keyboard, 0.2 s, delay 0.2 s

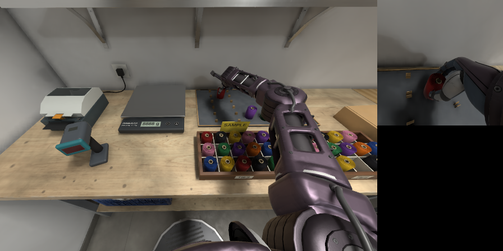R 195 401 658, -19 93 30, 63 -12 77, 40, tips 13 12 105, 20 65 105, 5 65 105, -8 34 53, -17 33 48. Base. Camera 461, 0 73 68, 100 0 0

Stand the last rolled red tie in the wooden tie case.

> r9 w1 x15 ring 0 0 -1 little 0 0 -1
